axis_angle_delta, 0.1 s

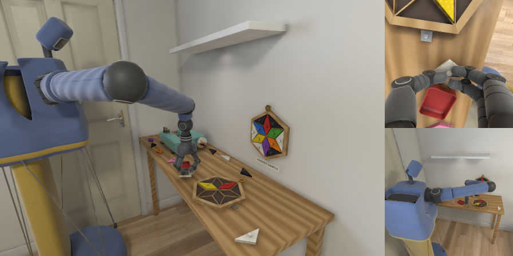R 594 -506 847, 0 0 -100, -100 -1 0, 3, tips 0 -14 158, 15 13 161, -15 9 159. Base. Camera 162 -1351 1355, 47 84 -27, 87 -50 -4

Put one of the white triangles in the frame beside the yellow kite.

position: 0.9 -1.9 3.0; rotation: -0.38 -0.76 -0.52 2.9; gripper: 0.0; thumb: 0.0 0.3 -0.1; index: 0.0 -0.4 -0.2; middle: 0.0 -0.1 0.0
base: 0.0 0.0 0.0
